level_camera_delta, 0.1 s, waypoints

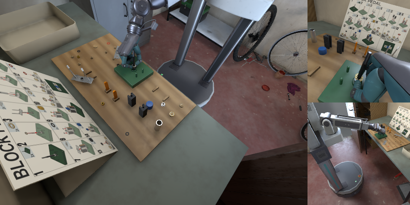R -38 472 446, 27 92 -30, -72 -1 -70, 2, tips 17 31 104, 18 63 104, 7 34 80, -8 30 72, -17 32 65. Base. Camera 1325, 9 86 50, 99 -11 0

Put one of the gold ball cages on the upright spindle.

R500500500500500500499t500501499i500498499m500500500r500500500l501500501
